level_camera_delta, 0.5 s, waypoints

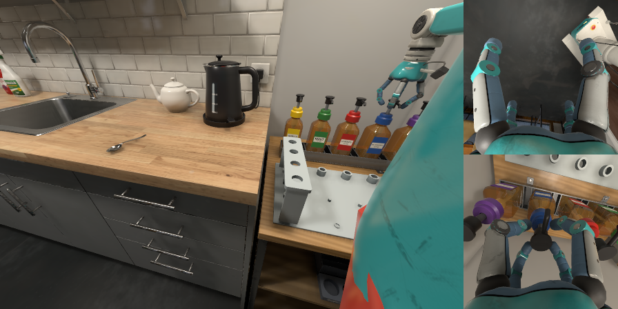R 550 162 569, 1 100 1, -68 0 73, 40, tips 0 -27 123, 27 0 123, 0 27 123, -27 0 123. L -530 125 -26, 0 100 0, 68 0 73, 126, tips 0 73 123, 73 0 123, 0 -73 123, -73 0 123. Base. Head -47 33. Camera 415, 0 54 84, 100 0 0

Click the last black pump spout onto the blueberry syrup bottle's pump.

R499457495500500500504t500497501i503500500m500503500r497500500 L500500500 B501500500
